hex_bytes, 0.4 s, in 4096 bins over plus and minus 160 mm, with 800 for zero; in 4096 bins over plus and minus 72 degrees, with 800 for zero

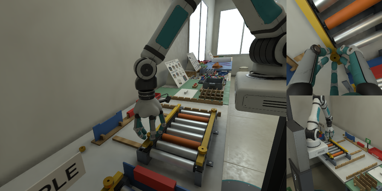R 1 316 478, 0 100 -1, -39 0 -92, 34, tips 0 -25 147, 24 -8 146, 15 20 147, -15 20 147, -24 -8 147. Base. Camera 421, -2 31 95, 100 8 0

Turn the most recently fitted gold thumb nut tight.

7FA80480180B7FB2F1C8A800800800800800800800800800800800800800800800800800800
